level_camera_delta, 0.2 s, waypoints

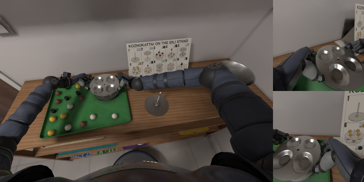R -123 570 450, -64 77 0, 1 0 100, 52, tips 14 1 124, 15 93 126, 6 44 73, -10 40 64, -21 40 58. L -292 570 452, 64 77 -1, -1 0 -100, 52, tips 15 -1 125, 15 -92 125, 6 -44 74, -10 -40 66, -21 -39 60. Base. Head -3 55. Camera 641, 0 82 57, 100 0 0

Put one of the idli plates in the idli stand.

R499500500500500500499t501500500i500499500m500500501r500500500l500500501 L499500500500500500498t500498500i500501501m500500499r500500498l500500499 B500500500 E497498
